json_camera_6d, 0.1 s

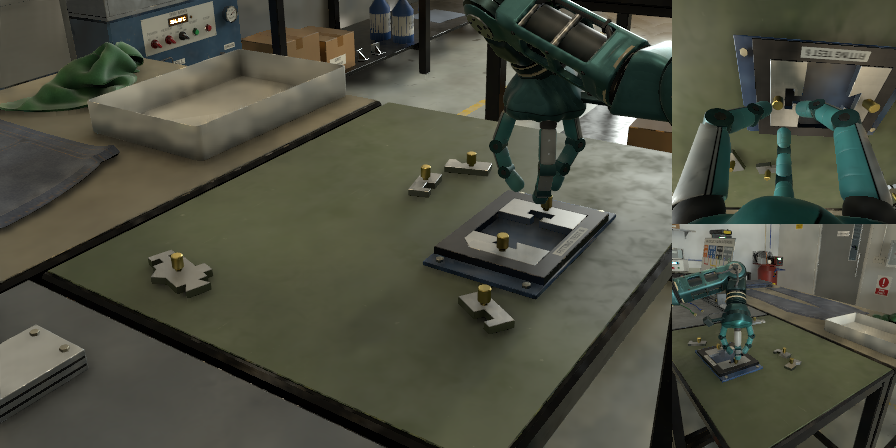R 253 -51 1022, 4 90 44, -90 22 -38, 34, tips 0 -25 153, 22 12 153, -22 12 153. Base. Camera 1336, -5 -89 -44
{"arm": {"position": [0.253, -0.051, 1.022], "rotation": [0.442, 0.382, -0.812, -0.896, 0.225, -0.382], "gripper": 0.034, "thumb": [0.000, -0.025, 0.153], "index": [0.022, 0.012, 0.153], "middle": [-0.022, 0.012, 0.153]}, "base": [0.000, 0.000, 0.000]}

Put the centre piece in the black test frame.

{"arm": {"position": [0.197, -0.062, 1.026], "rotation": [0.577, 0.353, -0.737, -0.816, 0.273, -0.509], "gripper": 0.036, "thumb": [0.000, -0.026, 0.153], "index": [0.023, 0.013, 0.153], "middle": [-0.023, 0.014, 0.153]}, "base": [0.000, 0.000, 0.000]}
